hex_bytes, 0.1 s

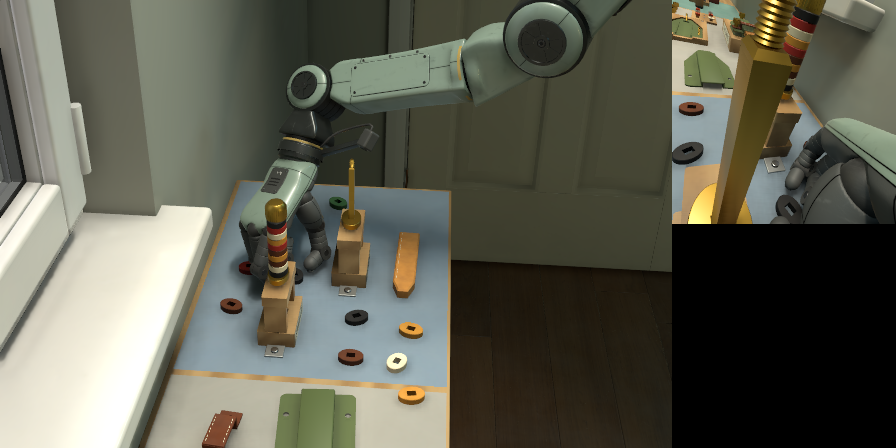R -56 811 1115, 19 96 -19, -70 0 -71, 18, tips 22 30 128, 23 83 131, 8 52 89, -13 49 79. Camera 813, 0 54 84, 100 0 0

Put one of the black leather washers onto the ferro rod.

7FC8018007EA845837D85800800800800800800800800800800800800
